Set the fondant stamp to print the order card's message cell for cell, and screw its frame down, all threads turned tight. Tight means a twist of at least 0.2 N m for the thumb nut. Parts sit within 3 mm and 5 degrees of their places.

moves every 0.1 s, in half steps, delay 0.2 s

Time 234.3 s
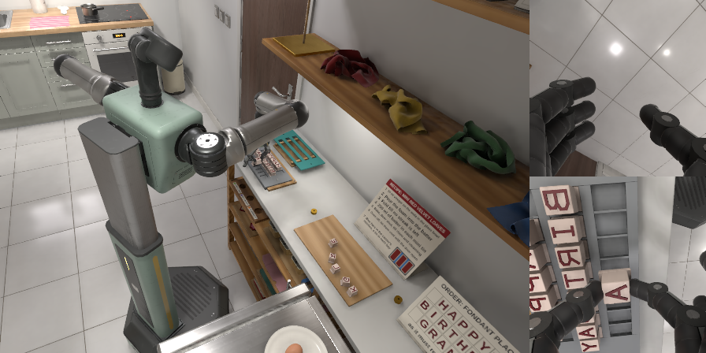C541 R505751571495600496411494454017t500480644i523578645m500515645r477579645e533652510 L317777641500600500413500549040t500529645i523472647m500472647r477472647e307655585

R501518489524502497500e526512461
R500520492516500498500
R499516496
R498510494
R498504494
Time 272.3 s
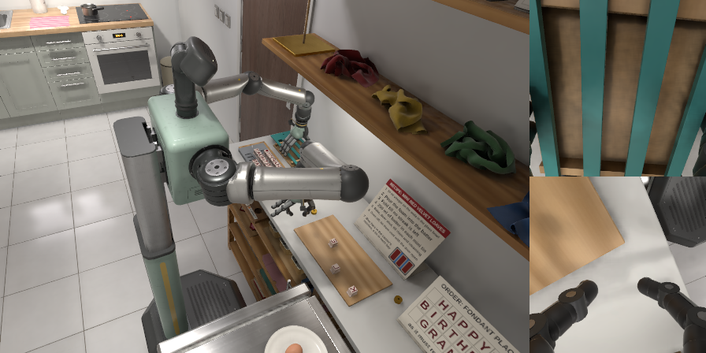C541 R546749483500600500400500495035t500473645i523602629m500526646r477598633e561648417 L557761611499600500589501545126t500583641i523419643m500419643r477419643e491663589

Lt500485506i500508503m500508503r500508503
Lt500474509i500512504m500512504r500512504
L496496499t500472509i500513505m500513505r500513505
L496492499t500472509i500514505m500514505r500514505
L496482499
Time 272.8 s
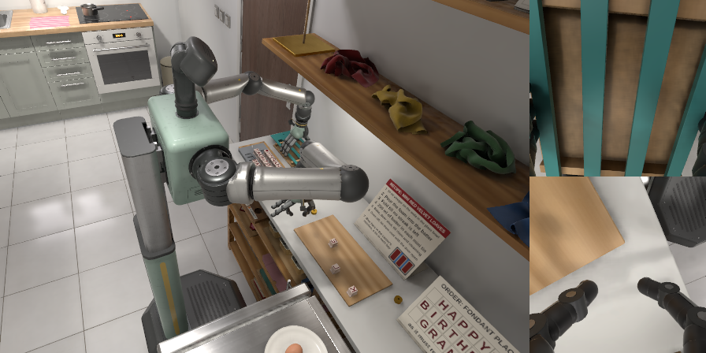C541 R546749483500600500400500495035t500473645i523602629m500526646r477598633e561648417 L557761611499600500589501545126t500581642i523422644m500422644r477421644e491663588

L497470497
L490462493
L477458484
L458466470
L434480452498502501500
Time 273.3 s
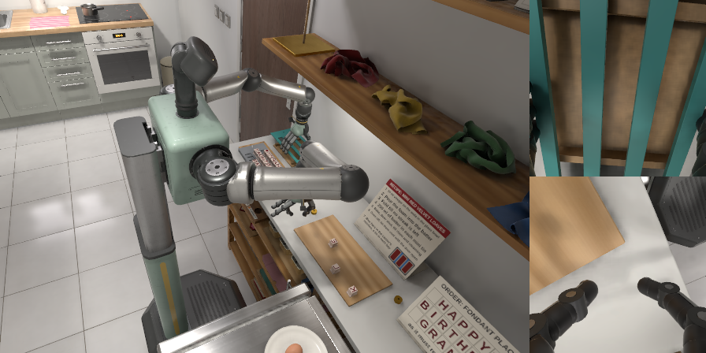C541 R546749483500600500400500495035t500473645i523602629m500526646r477598633e561648417 L557756610499600500589501545126t500580643i523422644m500421644r477421644e489659591

L417490442
L409492434e427484552
L408496433500502500500
L410498432
L412498431
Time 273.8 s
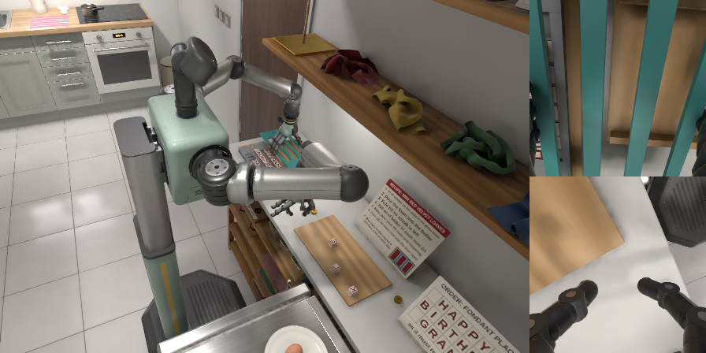C541 R546749483500600500400500495035t500473645i523602629m500526646r477598633e561648417 L539751598499600500590501545126t500580643i523422644m500421644r477421644e471653606

L418500438498502501500e466486514
L431506449e476482509
L455514467
L479516483
L491508492
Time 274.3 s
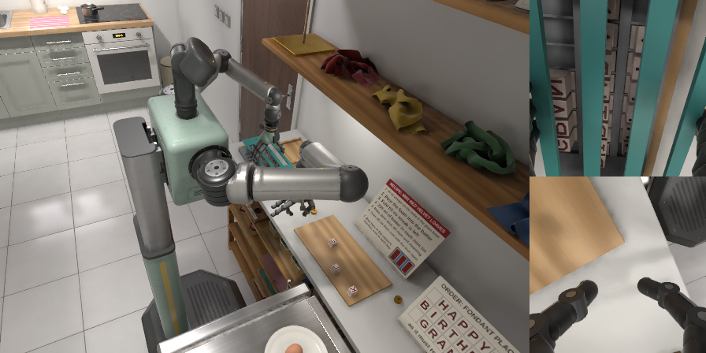C541 R546749483500600500400500495035t500473645i523602629m500526646r477598633e561648417 L517752581500600500590500543126t500580643i523422644m500421644r477421644e458650612

hold
hold
hold
L498504499
L496510499502500501500
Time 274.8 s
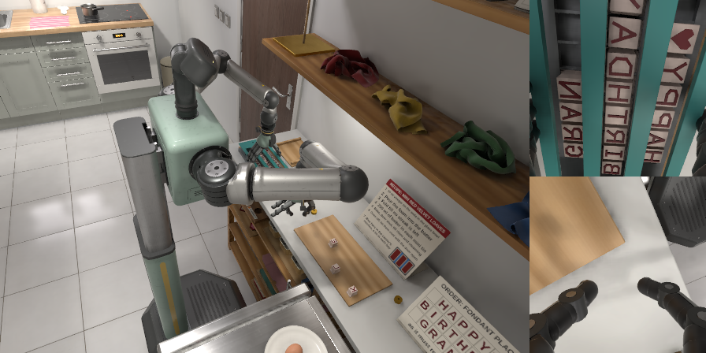C541 R546749483500600500400500495035t500473645i523602629m500526646r477598633e561648417 L514755579499600499590501543126t500580643i523422644m500421644r477421644e457652613

L496510499
L498508499
L499506498
L498506499
L498506499
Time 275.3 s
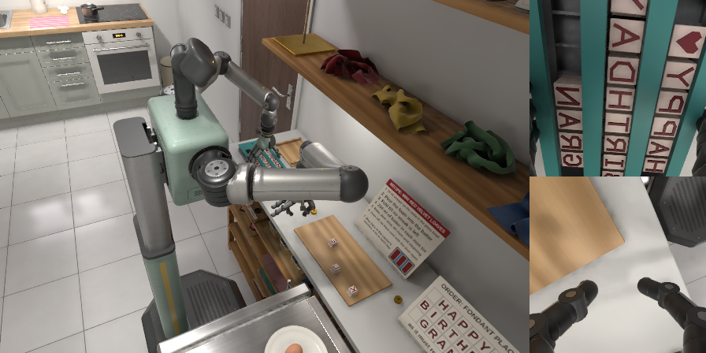C541 R546749483500600500400500495035t500473645i523602629m500526646r477598633e561648417 L514757579498600500590501543126t500580643i523422644m500421644r477421644e458653612

L498506499
hold
hold
L499498498
hold
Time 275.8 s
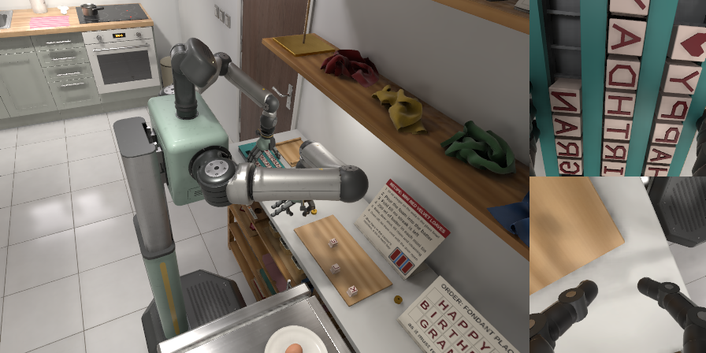C541 R546749483500600500400500495035t500473645i523602629m500526646r477598633e561648417 L514759579499600500590501543126t500580643i523422644m500421644r477421644e458654612

hold
L498500499
L498504499t500474508m500515505r500515505
L498506499
L499506498
L499504498
L498502499t500481507i500511504m500511504r500511504
